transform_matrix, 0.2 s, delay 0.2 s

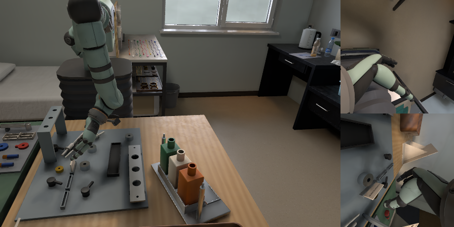R -47 -626 973, -71 -1 -71, 2 -100 0, 41, tips 13 2 104, 13 76 105, 5 36 62. L 145 240 812, 82 -57 -10, -7 -27 96, 81, tips 13 10 103, 18 -89 104, 3 -90 105. Base. Camera 132 -1306 1469, 16 87 -47, 99 -16 4
right matrix: 0.705 0.017 -0.709 -0.047 0.010 -1.000 -0.015 -0.626 -0.709 0.003 -0.705 0.973; gripper: 0.041; thumb: 0.013 0.002 0.104; index: 0.013 0.076 0.105; middle: 0.005 0.036 0.062
left matrix: 0.571 -0.070 0.818 0.145 0.779 -0.266 -0.567 0.240 0.258 0.961 -0.097 0.812; gripper: 0.081; thumb: 0.013 0.010 0.103; index: 0.018 -0.089 0.104; middle: 0.003 -0.090 0.105
base: 0.000 0.000 0.000

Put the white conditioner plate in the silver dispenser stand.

right matrix: 0.707 0.005 -0.708 -0.060 0.004 -1.000 -0.003 -0.616 -0.708 0.000 -0.707 0.961; gripper: 0.042; index: 0.013 0.077 0.105
left matrix: 0.571 -0.071 0.818 0.145 0.779 -0.266 -0.567 0.240 0.258 0.961 -0.097 0.811
